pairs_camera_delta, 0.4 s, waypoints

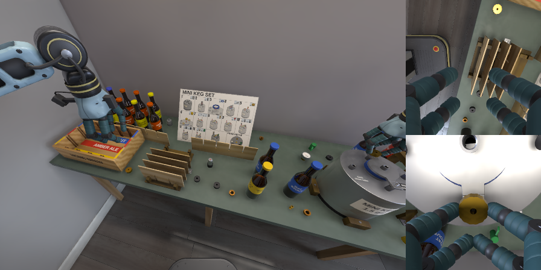R 641 49 537, -1 71 71, -96 -20 19, 24, tips 19 -20 130, 19 20 131, -19 6 127, -19 -6 127. L -263 -5 425, 0 70 71, 0 -71 70, 30, tips 18 23 131, 19 -23 131, -19 -23 131, -19 23 131. Base. Head 0 45. Camera 1369, 0 -71 -71

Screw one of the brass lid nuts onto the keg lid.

R: position x=+4 y=+1 z=-1 rotation rx=-0.1 ry=+10.5 rz=+9.9 grip=-15 thumb thumb_x=+0 thumb_y=+11 thumb_z=-4 index index_x=+0 index_y=-17 index_z=-6 middle middle_x=+0 middle_y=-4 middle_z=-2 ring ring_x=+0 ring_y=+4 ring_z=-2 | L: position x=+0 y=+0 z=+0 rotation rx=+0.0 ry=+0.1 rz=-0.1 grip=+1 thumb thumb_x=+0 thumb_y=+0 thumb_z=+0 index index_x=+0 index_y=+0 index_z=+0 middle middle_x=+0 middle_y=+0 middle_z=+0 ring ring_x=+0 ring_y=+1 ring_z=+0 | base forward=+0 left=+0 turn_left=+0.0
